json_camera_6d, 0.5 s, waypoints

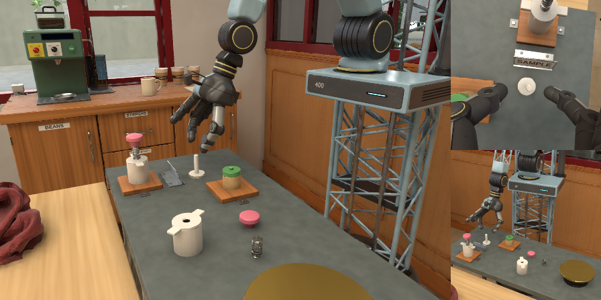R -70 -29 916, -36 92 18, -47 -34 81, 55, tips 0 -40 176, 30 122 159, 0 38 178, -30 122 159. Camera 393, -2 -94 -34
{"arm": {"position": [-0.070, -0.029, 0.916], "rotation": [-0.805, -0.208, -0.556, -0.471, -0.345, 0.812], "gripper": 0.055, "thumb": [0.000, -0.040, 0.176], "index": [0.030, 0.122, 0.159], "middle": [0.000, 0.038, 0.178], "ring": [-0.030, 0.122, 0.159]}}

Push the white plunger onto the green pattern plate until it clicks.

{"arm": {"position": [-0.075, -0.021, 0.925], "rotation": [-0.799, -0.217, -0.561, -0.475, -0.343, 0.810], "gripper": 0.056, "thumb": [0.000, -0.041, 0.176], "index": [0.030, 0.126, 0.156], "middle": [0.000, 0.038, 0.178], "ring": [-0.030, 0.126, 0.156]}}
